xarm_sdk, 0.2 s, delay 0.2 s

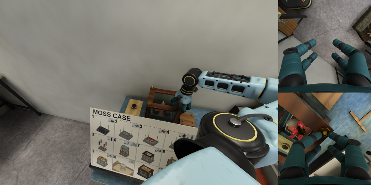R 259 -465 213, 0 0 -100, -99 16 0, 13, tips 19 -13 131, 19 16 131, -19 15 131, -19 -16 131. L 444 393 297, 1 0 -100, 10 100 0, 36, tips 19 26 131, 19 -26 131, -19 -26 131, -19 26 131. Base. Head -39 44. Camera 116 -51 700, 56 -45 -70, -62 -78 0
right.set_servo_cartesian([259.1, -465.0, 213.3, 180.0, 0.0, -99.3])
right.set_gripper_position(99)
right.move_thumb(18.5, -13.2, 131.3)
right.move_index(18.6, 16.0, 130.8)
right.move_middle(-18.6, 15.0, 131.0)
right.move_ring(-18.6, -16.3, 130.7)
left.set_servo_cartesian([443.9, 392.8, 297.0, -180.0, 0.3, 174.4])
left.set_gripper_position(271)
left.move_thumb(18.8, 25.6, 131.2)
left.move_index(18.6, -26.2, 131.0)
left.move_middle(-18.6, -26.1, 131.3)
left.move_ring(-18.6, 25.7, 131.0)
base.move(0.0, 0.0, 0.0)
head.move(-38.7, 44.1)

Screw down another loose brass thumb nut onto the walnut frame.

right.set_servo_cartesian([271.2, -473.7, 203.1, 180.1, -0.1, -147.9])
right.set_gripper_position(74)
right.move_thumb(18.5, -12.2, 130.5)
right.move_index(18.6, 15.1, 130.9)
right.move_middle(-18.6, 7.2, 131.0)
right.move_ring(-18.6, -10.1, 130.7)
left.set_servo_cartesian([443.8, 393.5, 296.9, -180.0, 0.3, 174.4])
left.move_thumb(18.8, 25.6, 131.1)
left.move_index(18.6, -25.8, 130.9)
left.move_middle(-18.6, -25.9, 131.2)
left.move_ring(-18.6, 25.3, 130.9)
base.move(-0.1, -0.1, 0.0)
